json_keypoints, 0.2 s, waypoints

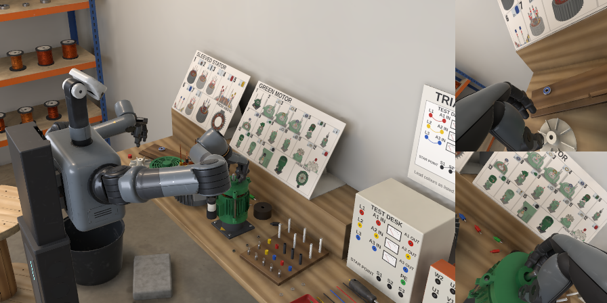R 556 -109 210, 0 -1 -100, 100 4 0, 28, tips 16 19 123, 25 65 125, 6 62 124, -13 42 57. L 453 506 119, 0 0 -100, -70 -72 1, 36, tips 17 -20 123, 26 -73 125, 6 -73 125, -13 -40 67. Base. Camera -402 -1595 1292, 46 74 -48, 85 -53 0
{"right": {"points": [556.0, -108.6, 330.0, 531.6, -110.3, 210.1, 579.6, -108.5, 209.9], "thumb": [16.0, 18.8, 123.4], "index": [25.1, 64.6, 124.8], "middle": [5.6, 62.1, 124.3], "ring": [-13.4, 41.6, 56.9]}, "left": {"points": [453.4, 506.1, 239.0, 433.2, 485.4, 119.1, 472.6, 525.8, 118.8], "thumb": [16.9, -20.3, 123.5], "index": [25.9, -73.0, 124.6], "middle": [5.6, -73.5, 124.6], "ring": [-13.1, -40.4, 66.7]}, "base": [0.0, 0.0, 0.000]}

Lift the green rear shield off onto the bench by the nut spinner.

{"right": {"points": [556.0, -109.1, 385.7, 539.0, -110.6, 265.7, 572.5, -109.3, 265.6], "thumb": [21.5, 57.6, 110.3], "index": [23.1, 43.7, 116.7], "middle": [5.6, 45.2, 116.0], "ring": [-13.3, 41.4, 57.0]}, "left": {"points": [452.5, 506.2, 239.5, 432.4, 485.6, 119.6, 471.8, 525.9, 119.3], "thumb": [17.2, -19.9, 123.5], "index": [26.0, -72.2, 124.5], "middle": [5.6, -73.4, 124.5], "ring": [-13.2, -40.5, 66.2]}, "base": [0.0, 0.0, 0.001]}
